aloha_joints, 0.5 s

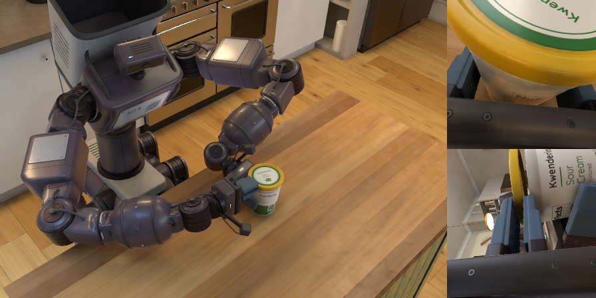R joints 95 59 -50 91 -24 34 16, 784 -24 1065, 10 100 0, 0 0 -100, 9. L joints 128 48 -97 111 -159 92 111, 782 31 991, 95 15 -26, 16 -99 0, 79. Torso joints 97. Camera 1380 -683 1959, -55 52 -66, 67 74 2
[2.242, 0.835, -1.690, 1.937, -2.772, 1.614, 1.944, 0.84, 1.665, 1.022, -0.879, 1.593, -0.425, 0.602, 0.285, 0.09, 0.097]

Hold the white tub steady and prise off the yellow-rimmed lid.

[2.241, 0.835, -1.690, 1.937, -2.772, 1.612, 1.944, 1.00, 1.664, 1.058, -0.842, 1.532, -0.398, 0.698, 0.280, 0.07, 0.097]
